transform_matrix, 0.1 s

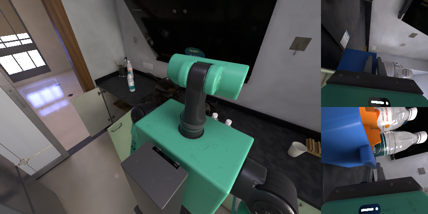R 496 -95 933, 79 61 1, 0 -1 100, 14. L 495 123 934, 80 -60 0, 0 0 100, 14. Base. Camera -217 -134 1687, 56 54 -63, 68 -73 -3
right matrix: -0.613 -0.004 0.790 0.496 0.790 -0.013 0.613 -0.095 0.008 1.000 0.011 0.933; gripper: 0.014
left matrix: 0.598 -0.001 0.802 0.495 0.802 0.000 -0.598 0.123 0.000 1.000 0.001 0.934; gripper: 0.014
base: 0.000 0.000 0.000

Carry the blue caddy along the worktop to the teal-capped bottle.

right matrix: -0.611 -0.006 0.791 0.496 0.791 -0.013 0.611 -0.095 0.006 1.000 0.013 0.934; gripper: 0.000
left matrix: 0.604 0.001 0.797 0.494 0.797 0.006 -0.604 0.124 -0.005 1.000 0.003 0.935; gripper: 0.000
base: -0.022 0.050 -0.013
